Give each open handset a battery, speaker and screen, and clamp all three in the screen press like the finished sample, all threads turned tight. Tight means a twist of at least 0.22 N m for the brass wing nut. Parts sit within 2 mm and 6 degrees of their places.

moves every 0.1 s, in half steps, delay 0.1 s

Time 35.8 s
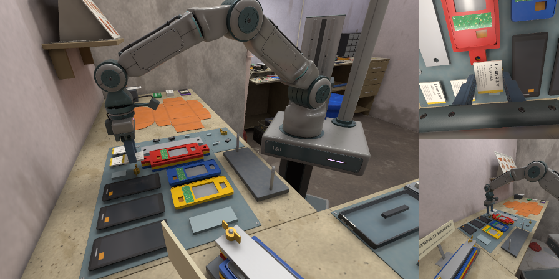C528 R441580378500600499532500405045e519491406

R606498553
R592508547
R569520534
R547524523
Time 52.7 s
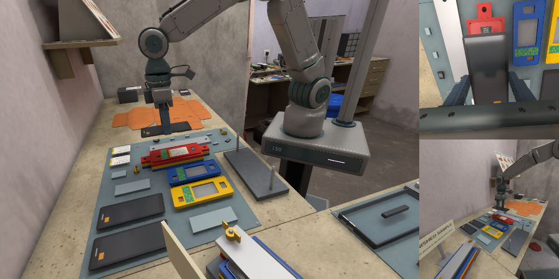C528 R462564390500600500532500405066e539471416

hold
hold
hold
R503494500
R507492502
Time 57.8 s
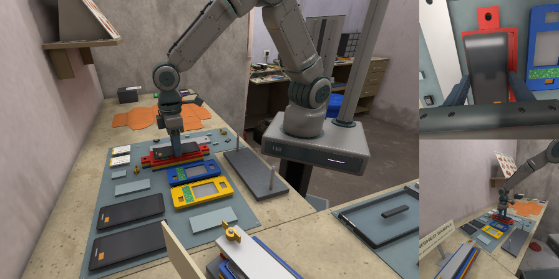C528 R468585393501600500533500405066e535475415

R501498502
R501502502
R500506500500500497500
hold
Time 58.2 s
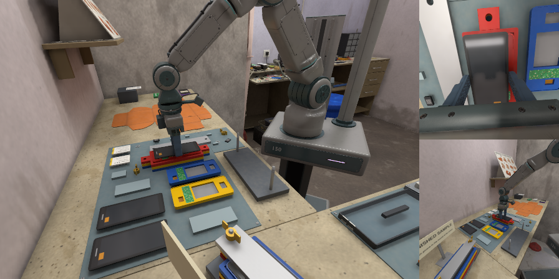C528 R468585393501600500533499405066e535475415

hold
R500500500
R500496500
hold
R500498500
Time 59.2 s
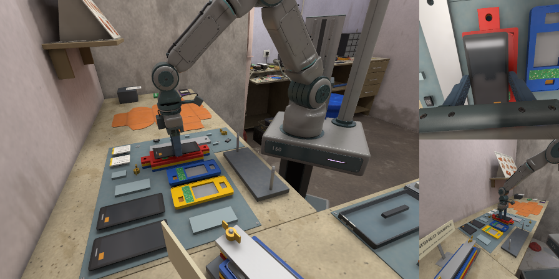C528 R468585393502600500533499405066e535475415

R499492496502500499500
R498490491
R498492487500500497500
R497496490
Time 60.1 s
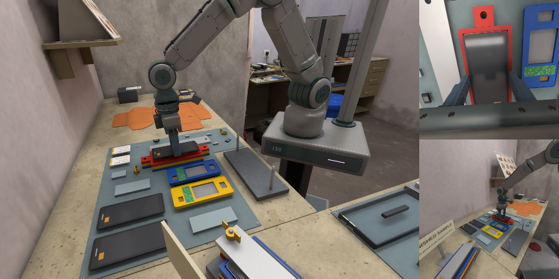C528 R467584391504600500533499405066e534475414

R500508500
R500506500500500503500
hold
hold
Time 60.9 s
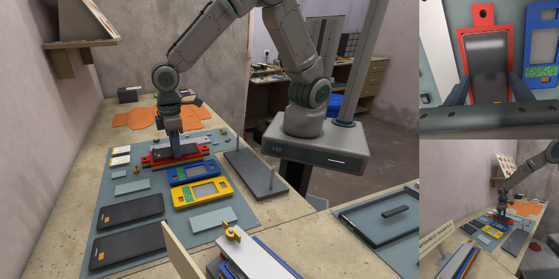C528 R467585391500600500533500405066e535475414

R501498502500502500500
R500502500
R500504500
R500504500
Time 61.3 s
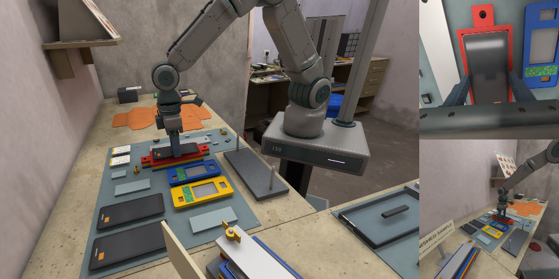C528 R467585391500600500532500405066e535475414

hold
hold
R500498500
R500494500
hold
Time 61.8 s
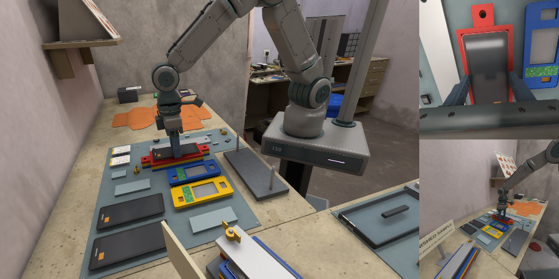C528 R467585391500600500532500405066e535475414

hold
R500502500
R500506500
hold
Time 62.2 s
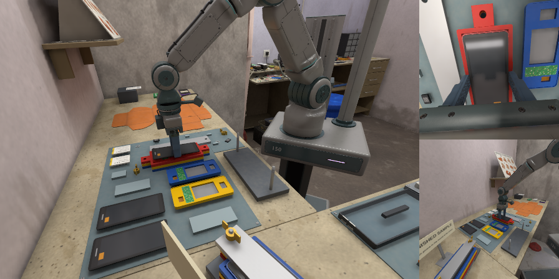C528 R467585391500600500532500405066e535475414

hold
hold
R500496500
R500494500
R500494500500498500500
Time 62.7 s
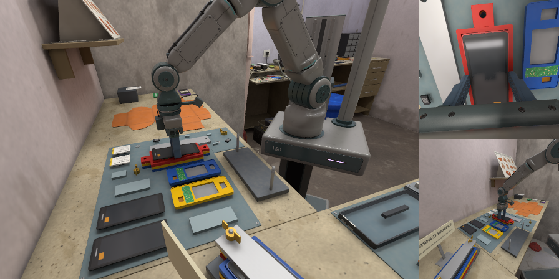C528 R467585391500600500532500405066e535475414

hold
R500502500
R500506500
hold
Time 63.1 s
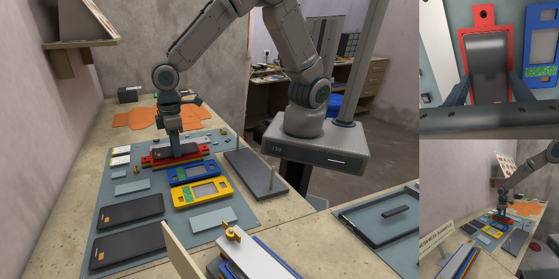C528 R467585391500600500533500405066e535475414

hold
hold
R500496500
R500494500
hold
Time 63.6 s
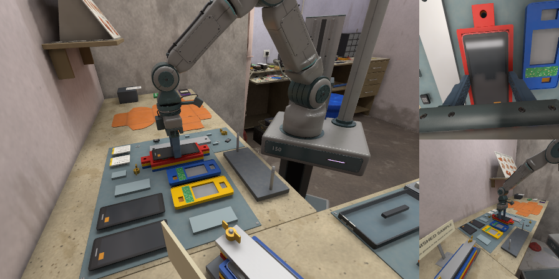C528 R467585391500600500533500405066e535475414

hold
R500502500
R500504500
hold
R500502500
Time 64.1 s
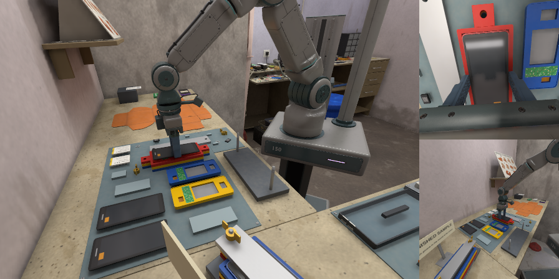C528 R467585391500600500533500405066e535475414

hold
hold
R501496502
R501494502
hold
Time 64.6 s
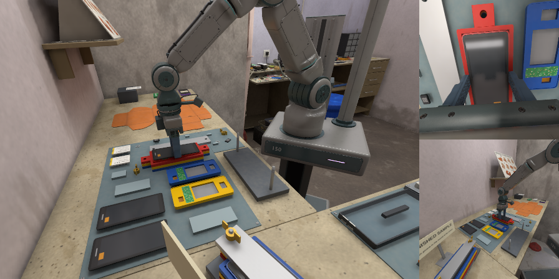C528 R467585391500600500533500405066e535475414

hold
R499502498
R502504499
R502504499
hold
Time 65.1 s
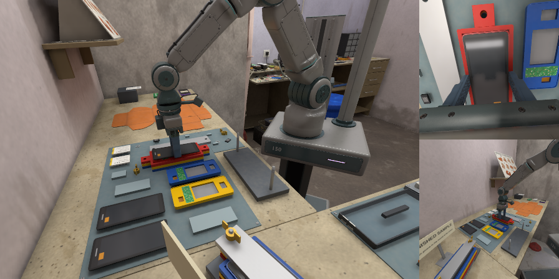C528 R467585391500600500533500405066e535475414

R500500500
hold
hold
R500500500500502500531
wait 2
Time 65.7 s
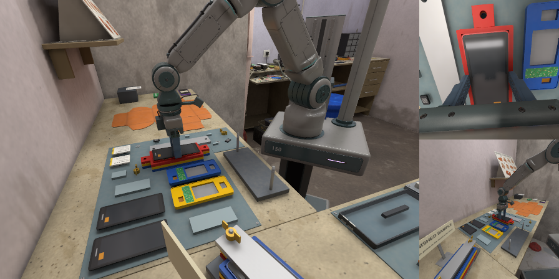C528 R467585391500600500532500405073e535475414

hold
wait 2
R500492500
R500488500
R500488500
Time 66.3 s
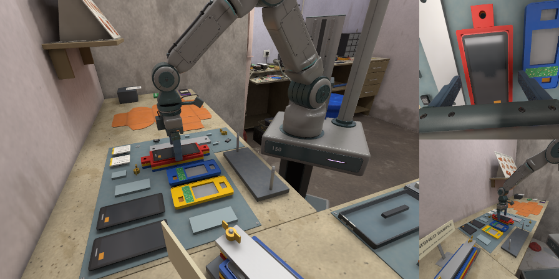C528 R467585391501600500532500405097e535475414

hold
hold
hold
R500500500500500500460
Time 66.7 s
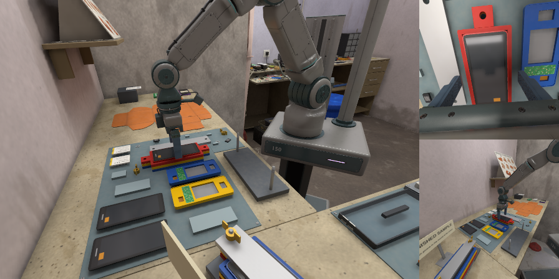C528 R467584391500600500532500405097e536474414

R500500500500500500460
R500500500500500500465
hold
hold
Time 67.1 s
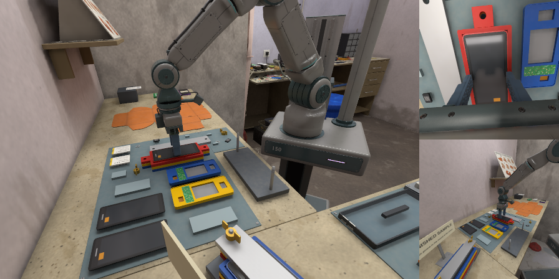C528 R467584391500600500532500405046e536474414

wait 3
R500506500
R500512500
R500512500500498500500
R500506500
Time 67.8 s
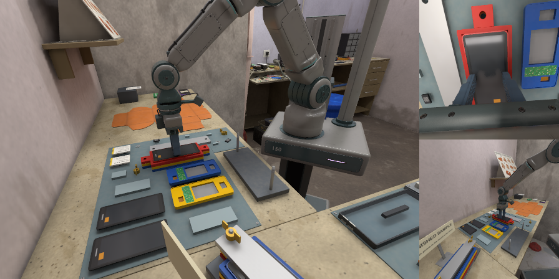C528 R467585391500600500532500405045e535475414

R501502502
hold
R504502502
hold
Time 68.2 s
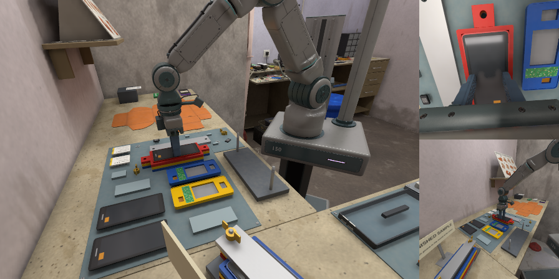C528 R467585391500600500533500406045e535475414

R504502502
hold
R503498500
R501492502
R497488500
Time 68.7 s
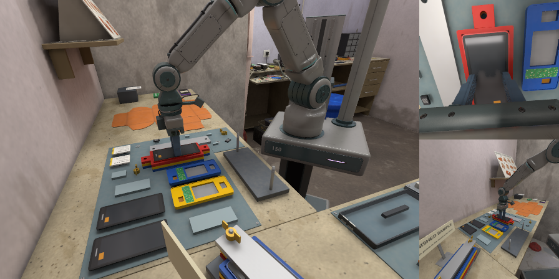C528 R468585391500600500533500406045e535475414

R496488498
R496492498
hold
hold
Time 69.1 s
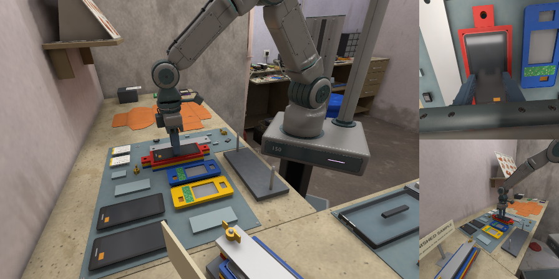C528 R467583391500600500533500405045e536474414

hold
R500508500
R500514500
R500516500
R500510500
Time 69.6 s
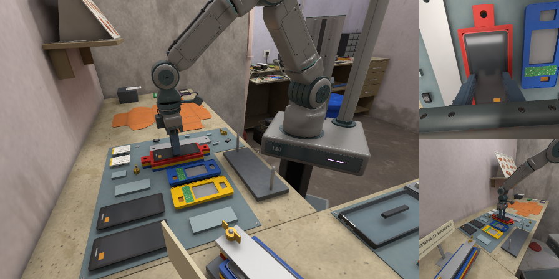C528 R467585391500600500533500405045e535475414

R500504500
R499502498
R497502500500502500500
R496502498
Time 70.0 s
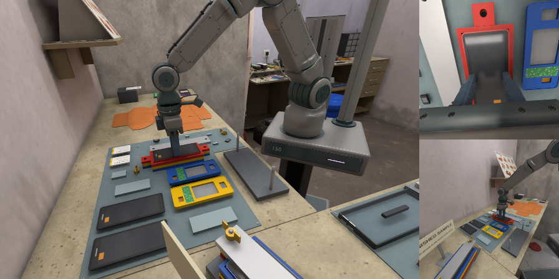C528 R467585391500600500533500405045e535475414

hold
hold
R500498500
R500494500
R503488500
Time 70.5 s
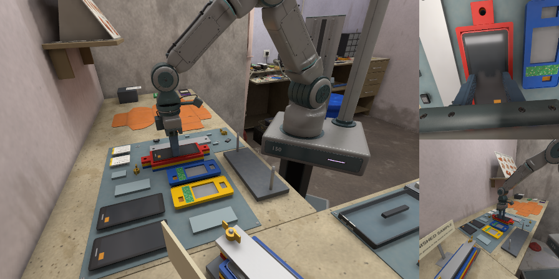C528 R467585391500600500532500405045e535475413

R504486502
hold
R501498502500498500500
hold
